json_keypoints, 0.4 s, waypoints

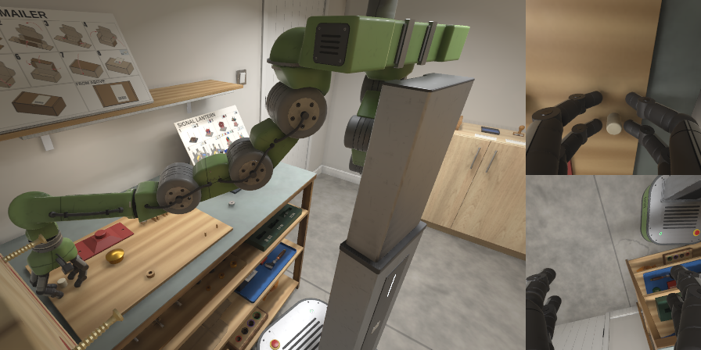R 164 -462 90, 0 0 -100, 0 100 0, 126, tips 18 -74 147, 18 74 147, -18 74 147, -18 -74 147. L 369 717 28, 9 3 -100, -24 97 1, 25, tips 18 21 146, 18 -20 147, -18 -21 146, -18 21 146. Base. Camera -328 650 635, 66 -58 -48, -65 -76 3
{"right": {"points": [164.4, -461.6, 210.1, 164.1, -534.9, 90.3, 163.9, -388.8, 89.9], "thumb": [18.4, -73.8, 146.7], "index": [18.4, 73.7, 146.7], "middle": [-18.4, 73.7, 146.7], "ring": [-18.4, -73.7, 146.7]}, "left": {"points": [358.7, 714.0, 147.1, 363.6, 739.3, 27.7, 374.6, 695.3, 27.4], "thumb": [18.4, 21.0, 146.4], "index": [18.4, -20.4, 146.7], "middle": [-18.4, -20.8, 146.5], "ring": [-18.4, 20.8, 146.2]}, "base": [0.0, 0.0, 0.000]}

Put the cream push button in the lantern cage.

{"right": {"points": [164.4, -461.8, 210.0, 164.2, -535.0, 90.1, 163.9, -388.9, 89.9], "index": [18.4, 73.6, 146.7], "middle": [-18.4, 73.6, 146.7]}, "left": {"points": [358.7, 714.1, 147.0, 365.3, 732.6, 27.6, 372.9, 702.2, 27.4], "thumb": [18.4, 13.8, 146.4], "index": [18.4, -12.5, 146.7], "middle": [-18.4, -12.7, 146.5], "ring": [-18.4, 15.4, 146.2]}, "base": [0.0, -0.1, 0.000]}
